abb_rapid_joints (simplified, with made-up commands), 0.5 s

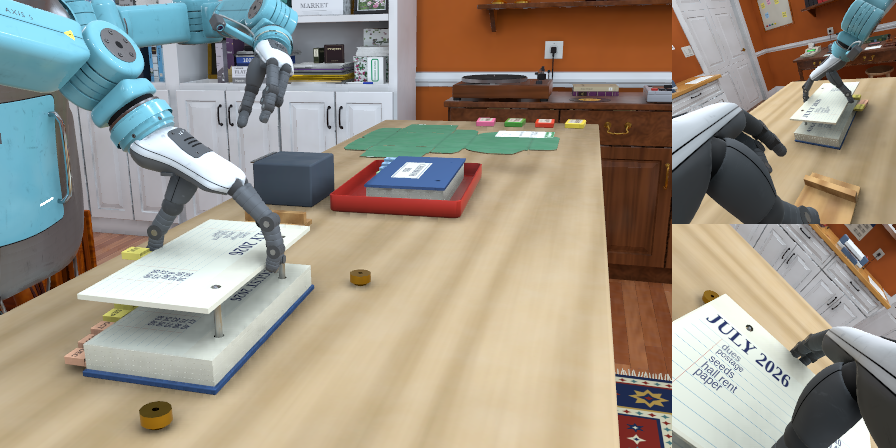R joints 113 42 -111 119 54 -68 88, 523 -153 77, 0 2 -100, 100 -1 0, 96, tips 15 -25 117, 21 115 119, 4 115 120. L joints 116 79 -104 122 125 -42 -5, 421 197 174, -18 -47 -86, -75 64 -19, 42, tips 15 -8 124, 15 -86 125, 6 -44 74. Torso joints 253. Base. Camera 857 -793 309, -29 92 -27, 96 29 -2
T_ROB_R: MoveAbsJ [112.6,42.0,-110.9,118.9,53.8,-68.3,88.4], v10, fine, tool0;
T_ROB_R: g_MoveTo 96.0;
T_ROB_R: Set_thumb [15.5,-24.8,116.6];
T_ROB_R: Set_index [21.1,115.2,118.6];
T_ROB_R: Set_middle [4.2,115.3,120.3];
T_ROB_L: MoveAbsJ [115.8,79.4,-104.4,122.2,125.1,-42.1,-5.3], v10, fine, tool0;
T_ROB_L: g_MoveTo 41.7;
T_ROB_L: Set_thumb [15.0,-7.9,124.0];
T_ROB_L: Set_index [15.4,-85.7,125.2];
T_ROB_L: Set_middle [6.2,-43.5,74.4];
Set_torso [252.6];
Set_base [0.0,0.0,0.0];

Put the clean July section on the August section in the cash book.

T_ROB_R: MoveAbsJ [112.3,42.1,-111.0,119.4,52.8,-68.8,89.5], v10, fine, tool0;
T_ROB_R: Set_thumb [14.1,-10.5,121.7];
T_ROB_R: Set_index [20.8,98.4,124.2];
T_ROB_R: Set_middle [3.9,106.3,122.3];
T_ROB_L: g_MoveTo 41.6;
T_ROB_L: Set_thumb [14.8,-7.4,124.0];
T_ROB_L: Set_index [15.3,-86.4,125.2];
T_ROB_L: Set_middle [6.3,-43.4,73.8];
Set_base [0.0,0.3,0.0];
